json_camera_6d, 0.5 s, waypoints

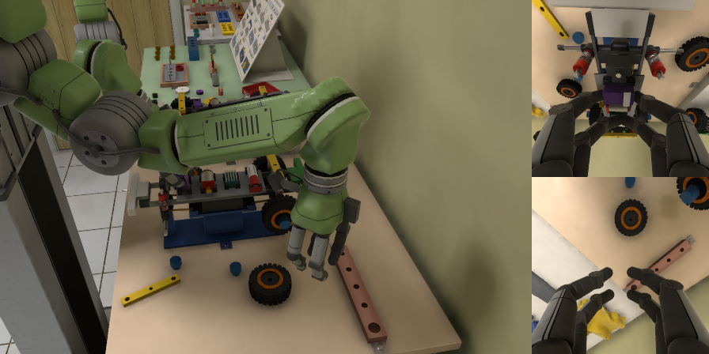R 81 131 693, 0 82 57, 54 -48 69, 19, tips 19 -18 146, 18 17 146, -18 17 146, -18 -18 147. L -158 -17 885, 47 68 57, -17 -56 81, 35, tips 18 23 146, 18 -28 147, -18 -3 141, -18 7 141. Base. Camera 670, 0 -81 -58
{"right": {"position": [0.081, 0.131, 0.693], "rotation": [-0.842, -0.304, 0.445, 0.539, -0.479, 0.693], "gripper": 0.019, "thumb": [0.019, -0.018, 0.146], "index": [0.018, 0.017, 0.146], "middle": [-0.018, 0.017, 0.146], "ring": [-0.018, -0.018, 0.147]}, "left": {"position": [-0.158, -0.017, 0.885], "rotation": [-0.867, 0.475, 0.152, -0.165, -0.562, 0.811], "gripper": 0.035, "thumb": [0.018, 0.023, 0.146], "index": [0.018, -0.028, 0.147], "middle": [-0.018, -0.003, 0.141], "ring": [-0.018, 0.007, 0.141]}, "base": [0.000, 0.000, 0.000]}

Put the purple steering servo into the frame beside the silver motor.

{"right": {"position": [0.081, 0.131, 0.693], "rotation": [-0.842, -0.303, 0.446, 0.539, -0.479, 0.693], "gripper": 0.020, "thumb": [0.019, -0.018, 0.146], "index": [0.018, 0.018, 0.146], "middle": [-0.018, 0.017, 0.146], "ring": [-0.018, -0.018, 0.147]}, "left": {"position": [-0.154, -0.011, 0.888], "rotation": [-0.928, 0.368, 0.062, -0.169, -0.563, 0.809], "gripper": 0.020, "thumb": [0.018, -0.007, 0.133], "index": [0.018, 0.016, 0.126], "middle": [-0.018, 0.017, 0.128], "ring": [-0.018, -0.015, 0.129]}, "base": [0.000, 0.000, 0.000]}
